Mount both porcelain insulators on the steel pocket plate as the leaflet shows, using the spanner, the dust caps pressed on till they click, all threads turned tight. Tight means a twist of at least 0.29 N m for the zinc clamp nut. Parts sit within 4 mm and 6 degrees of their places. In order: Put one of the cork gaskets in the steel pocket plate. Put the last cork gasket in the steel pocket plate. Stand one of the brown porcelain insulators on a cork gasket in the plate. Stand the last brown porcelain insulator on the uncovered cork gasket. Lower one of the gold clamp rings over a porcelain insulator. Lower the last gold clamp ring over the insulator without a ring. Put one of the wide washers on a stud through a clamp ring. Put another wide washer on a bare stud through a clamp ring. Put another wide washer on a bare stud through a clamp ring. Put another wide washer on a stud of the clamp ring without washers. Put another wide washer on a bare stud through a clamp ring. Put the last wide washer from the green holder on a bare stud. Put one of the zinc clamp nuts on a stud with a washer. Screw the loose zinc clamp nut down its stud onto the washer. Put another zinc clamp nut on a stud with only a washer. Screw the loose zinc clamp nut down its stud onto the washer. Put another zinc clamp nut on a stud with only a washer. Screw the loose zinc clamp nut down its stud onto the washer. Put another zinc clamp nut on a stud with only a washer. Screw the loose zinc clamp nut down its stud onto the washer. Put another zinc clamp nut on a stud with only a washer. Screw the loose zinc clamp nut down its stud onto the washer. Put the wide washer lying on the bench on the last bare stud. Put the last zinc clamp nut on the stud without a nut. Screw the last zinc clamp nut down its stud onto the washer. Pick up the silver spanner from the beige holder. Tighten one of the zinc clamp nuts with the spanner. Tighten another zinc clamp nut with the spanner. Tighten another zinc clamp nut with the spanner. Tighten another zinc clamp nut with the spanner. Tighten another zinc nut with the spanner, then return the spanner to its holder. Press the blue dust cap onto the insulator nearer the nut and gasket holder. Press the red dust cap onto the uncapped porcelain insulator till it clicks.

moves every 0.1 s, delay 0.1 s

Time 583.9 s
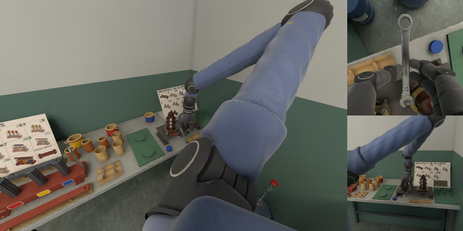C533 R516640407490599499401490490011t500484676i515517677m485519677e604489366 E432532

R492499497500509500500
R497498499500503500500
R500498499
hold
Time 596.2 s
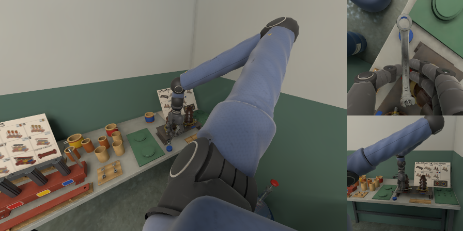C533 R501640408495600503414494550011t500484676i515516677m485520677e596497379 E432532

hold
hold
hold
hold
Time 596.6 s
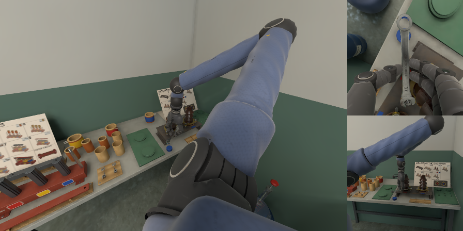C533 R501640408495600503414494551011t500484676i515516677m485520677e596497379 E432532

R502499498501498502500
R503499495502496504500
R502498489502497504500
R502498483501497502500
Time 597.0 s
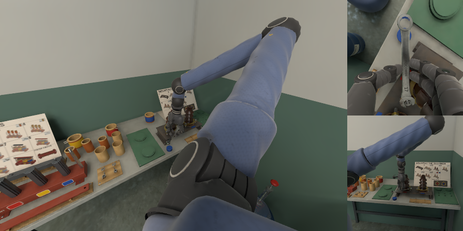C533 R502640406491599505413490548011t500484676i515517677m485519677e599496376 E432532

R513498483500486500500
R526498488500473500500e516490479
R534497495500467500500
R537497501500465500500
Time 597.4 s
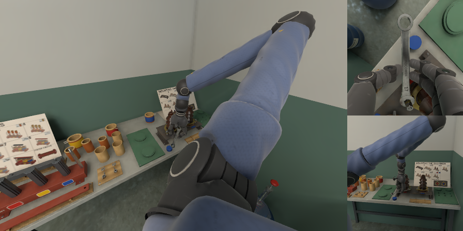C533 R509641401489599502403489521011t500484676i515517677m485520677e605492368 E432532

R538498507500464500500
R536498512500463500500
R531498514500467500500
R523499512501474500500
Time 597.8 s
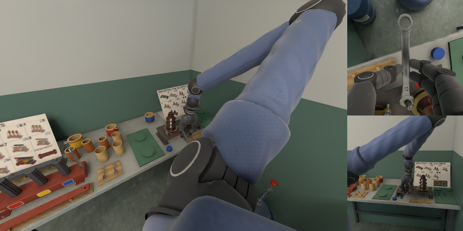C533 R525641405490599496406489467011t500484676i515517677m485520677e607486360 E432532

R514498508501483500500
R506498503
R501498500
R500498499500500499500
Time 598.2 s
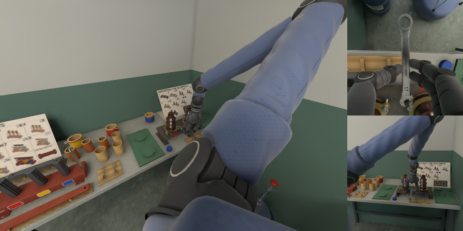C533 R531641408490599494415489448011t500484676i515517677m485520677e607484359 E432532

hold
hold
R498499500
R496499501
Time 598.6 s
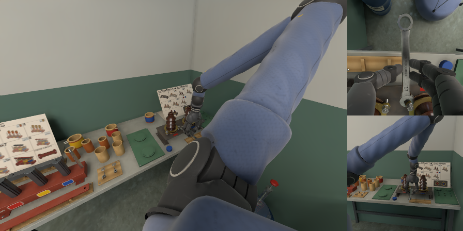C533 R531641408491599494415489448011t500484676i515517677m485520677e606484360 E432532

R495498501501501500500
R495498501
R496498501
R497498502i500479491m500481492
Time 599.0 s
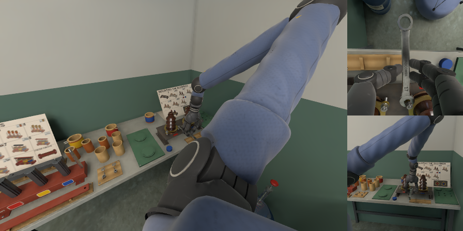C533 R529641409491599495415490449011t500484676i515517677m485520677e606485361 E432532

R497499502
R497499501
R496498501
R495498502
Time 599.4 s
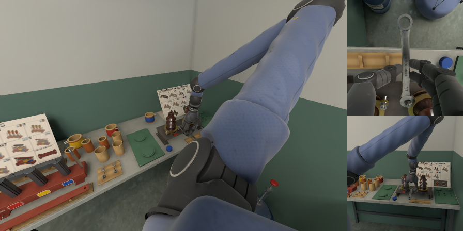C533 R527641410491599495415490449011t500484676i515517677m485520677e605485362 E432532

R495498502
R495499502
R496498502
R498498501
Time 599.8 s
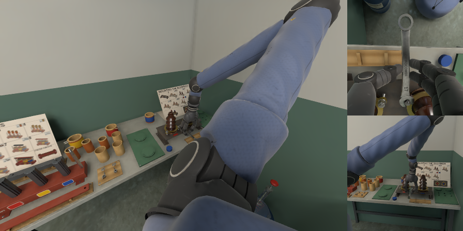C533 R526641411491599495415490449011t500484676i515517677m485519677e604486364 E432532

hold
hold
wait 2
R498498498500502500500
R497498497500504500500
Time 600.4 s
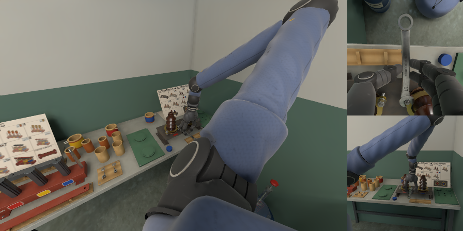C533 R525641411491599495414490450011t500484676i515517677m485519677e604486364 E432532

R496498497500505500500
R495498496500506500500
R494498496500506500500
R494498496500506500500
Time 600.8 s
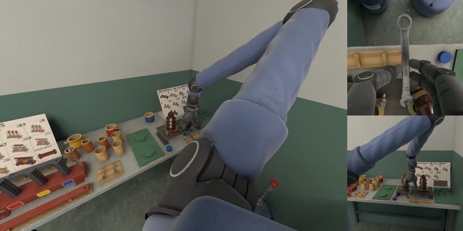C533 R524641410491599496410490457011t500484676i515516677m485519677e604487364 E432532

R494499496501506500500
R495499496501506500500
R495498496500505500500
R494498496500506500500
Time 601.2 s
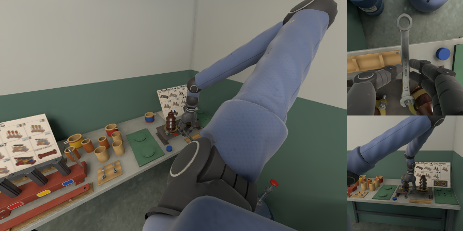C533 R522641409491600497407491464011t500484676i515516677m485519677e604487364 E432532

R494499496500506500500
R494499497500506500500
R494498497500506500500
R494498497500505500500
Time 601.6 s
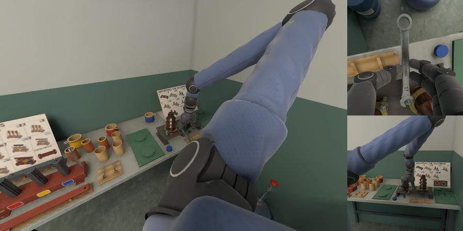C533 R520641408491600498404491473011t500484676i515516677m485519677e604488365 E432532

R494498497500505500500
R493499497500506500500
R493499497500506500500
R494498497500506500500
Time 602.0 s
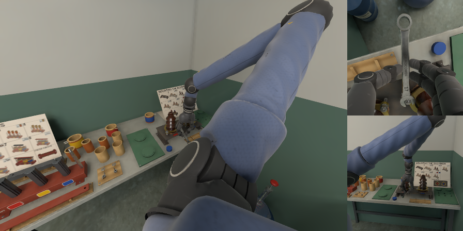C533 R518641407492600499402491481011t500484676i515516677m485519677e604489366 E432532

R494498497500506500500
R493499497500506500500
R500498499500498500500
hold
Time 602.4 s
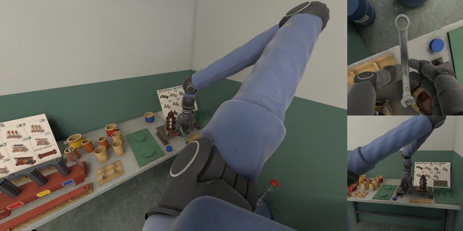C533 R517641407492600500401492487012t500483676i515515677m485519677e603489367 E432532

hold
hold
hold
hold
R498498499500502500500
